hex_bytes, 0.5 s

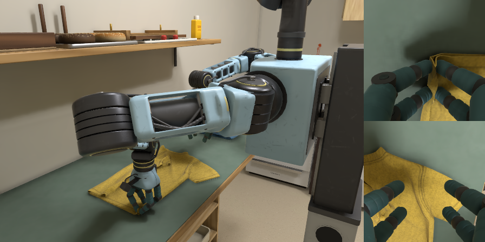R 67 394 996, 0 100 0, 85 0 -53, 45, tips 19 -30 131, 19 31 131, -19 31 131, -19 -30 131. L -108 500 687, 0 100 0, -85 0 53, 0, tips 18 18 130, 19 3 128, -19 3 128, -19 19 129. Base. Camera 1315, 0 32 95, 100 1 0

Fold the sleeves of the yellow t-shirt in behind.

7808D38688008008009A2800800800800800800800800800800800800800800800800800800FFF800800800800800800800800800800800800800800800
